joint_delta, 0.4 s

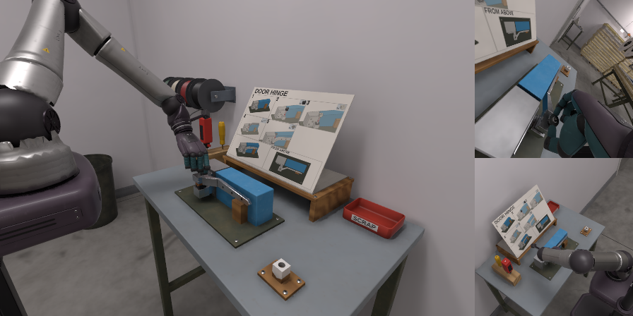R joints -64 50 -47 108 1 49 113, 440 77 102, 0 0 -100, 1 -100 0, 10, tips 17 28 107, 18 63 108, 6 44 75, -10 40 66, -21 39 59. Torso joints 776. Base. Camera 116 -547 416, 57 74 -35, 79 -61 -1

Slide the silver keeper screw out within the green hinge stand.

R500500500500500500500495t501503499i501496498m500500495r500500495l501500496 B500500500
